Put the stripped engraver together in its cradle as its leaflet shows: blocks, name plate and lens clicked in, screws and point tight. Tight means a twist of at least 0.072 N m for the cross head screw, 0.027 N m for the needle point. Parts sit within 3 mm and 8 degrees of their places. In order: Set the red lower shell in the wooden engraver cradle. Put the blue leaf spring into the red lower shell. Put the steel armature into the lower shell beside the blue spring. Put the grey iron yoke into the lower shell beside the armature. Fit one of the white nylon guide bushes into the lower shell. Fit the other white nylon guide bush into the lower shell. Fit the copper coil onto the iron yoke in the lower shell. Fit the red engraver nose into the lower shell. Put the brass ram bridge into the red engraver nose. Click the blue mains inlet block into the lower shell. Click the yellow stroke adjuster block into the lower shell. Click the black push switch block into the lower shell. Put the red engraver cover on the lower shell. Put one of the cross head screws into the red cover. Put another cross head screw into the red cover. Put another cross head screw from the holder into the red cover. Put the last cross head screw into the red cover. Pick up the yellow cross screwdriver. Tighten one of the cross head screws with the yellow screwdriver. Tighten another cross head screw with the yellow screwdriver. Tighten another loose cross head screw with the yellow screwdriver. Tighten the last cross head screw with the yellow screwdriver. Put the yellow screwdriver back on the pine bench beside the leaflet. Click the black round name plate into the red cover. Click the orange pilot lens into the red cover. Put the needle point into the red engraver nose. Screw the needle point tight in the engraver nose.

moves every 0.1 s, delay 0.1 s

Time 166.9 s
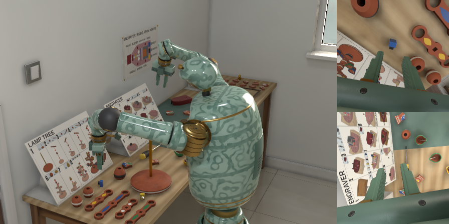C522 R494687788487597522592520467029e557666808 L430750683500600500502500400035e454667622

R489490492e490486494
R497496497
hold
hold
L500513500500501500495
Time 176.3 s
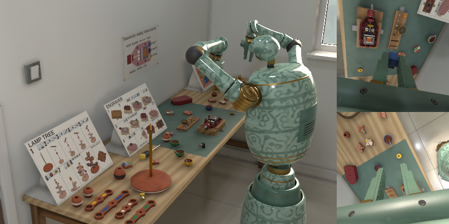C522 R627685903497596526572521433029e693662897 L560696839477595521414470542017e538642763

L512547522495500494500
L513547522494500493500
L512547523494500493500
L512547523495500493500
L512547522495500493500
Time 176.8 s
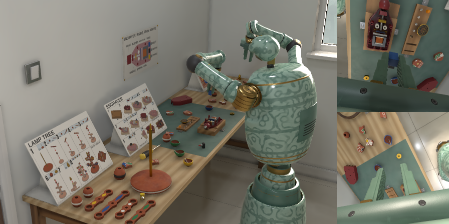C522 R627685903497596526572521433029e693662897 L567724853490599508411487544017e541661784

L512547521495500494500
L511546520496500495500
L509542517497500496500
L507536513498500497500
L505528509
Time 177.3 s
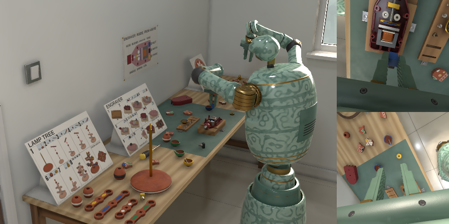C522 R627685903497596526572521433029e693662897 L572748863499600500410499544017e548680796

L502516505500500499500
hold
hold
L500499499
hold
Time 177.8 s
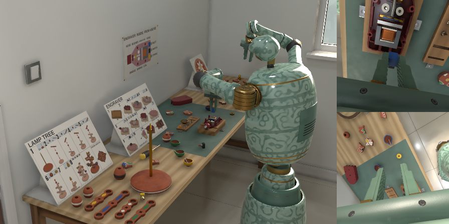C522 R627685903497596526572521433029e693662897 L572752864500600500410500544017e550683798

L498500503501499500500
L496501507501499499500
L497502505
L499503502
L500504500
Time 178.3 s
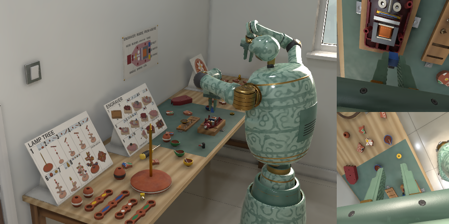C522 R627685903497596526572521433029e693662897 L571753866501600500410501544017e550685798

L500505499
L501508499
L501512500
L501514500
L500512500
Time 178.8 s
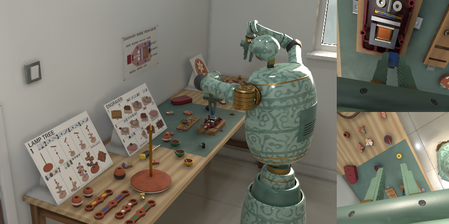C522 R627685903497596526571521433029e693662897 L571758866501600500410501544017e551687798

L500507499
hold
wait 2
L500500500
L500502500
L501503500
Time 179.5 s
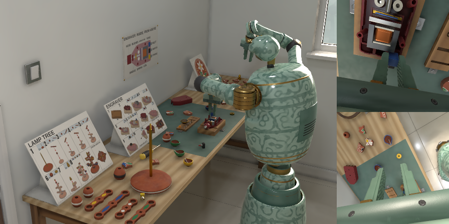C522 R627685903497596526572521433029e693662897 L571761866501600500410501544017e551690799

L501502500
L500502499
L500502499
L500502499
L501502500
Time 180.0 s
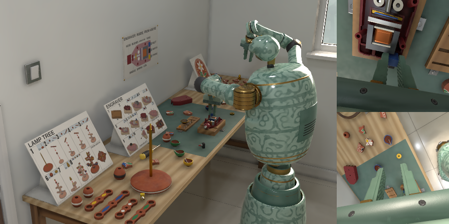C522 R627685903497596526572521433029e693662897 L571762866501600500410501544017e551691799

L501503500
L500503499
L500502499
L500499500
hold
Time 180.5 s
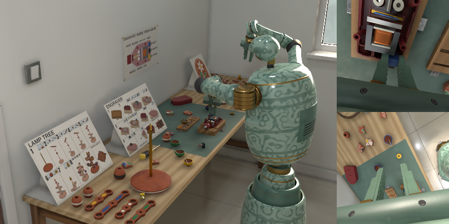C522 R627685903497596526571521433029e693662897 L571764866501600501410500544017e551691799

hold
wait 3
L500502499
L500504499
L500506499
L500507499
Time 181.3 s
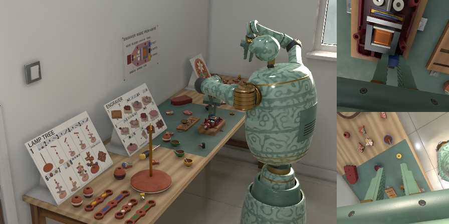C522 R627685903497596526571521433029e693662897 L571764866501600501410500544017e551692799

L501509499
L501510499
hold
hold
L500505499
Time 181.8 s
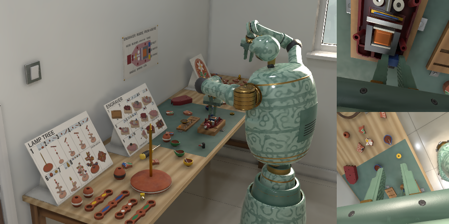C522 R627685903497596526572521433029e693662897 L571764866500600501410500544017e552692799

L500502499
L500500499500500499500
L500498500
hold
hold
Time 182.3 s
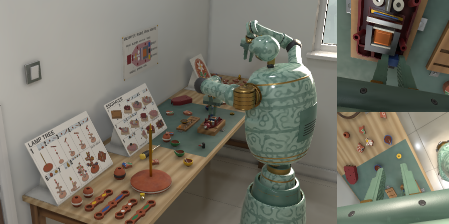C522 R627685903497596526571521433029e693662897 L571764866501600501410501543017e551692799

L501498499500501499510
L501498499500501499505
L500499500500500500500
L500500500
hold
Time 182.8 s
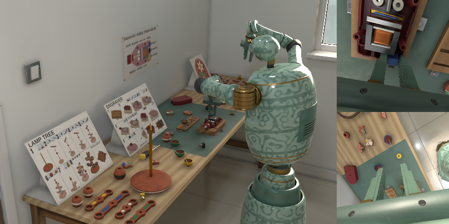C522 R627685903497596526572521433029e693662897 L571764866501600501410501544022e551692799

L500496499
L500492499
L500488499
L500484500
L500481500
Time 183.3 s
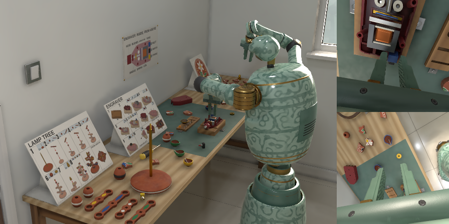C522 R627685903497596526572521433029e693662897 L571760866501600501410501544022e551690798

L500481499
L500488499
hold
hold
L501500500
hold
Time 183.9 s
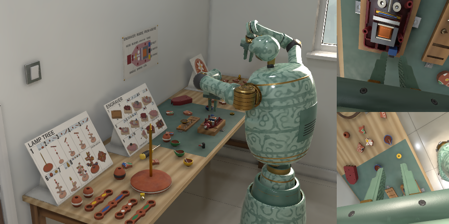C522 R627685903497596526572521433029e693662897 L571754866501600501410501544022e550686798

L497495492500498500513
L491487480500494500500
L485483467500490500500
L481486456499487500500
L479492449499485500500e467479460
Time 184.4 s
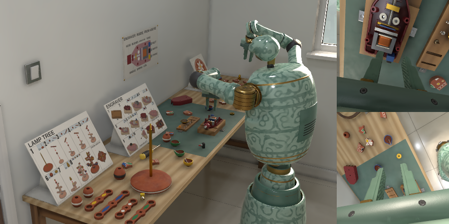C522 R627685903497596526572521433029e693662897 L568749858501600501407501536035e542681791

L478496447499483500500
L478498447499481499500
L478499447499479499500
L477500446498478500500
L477500446498478500500
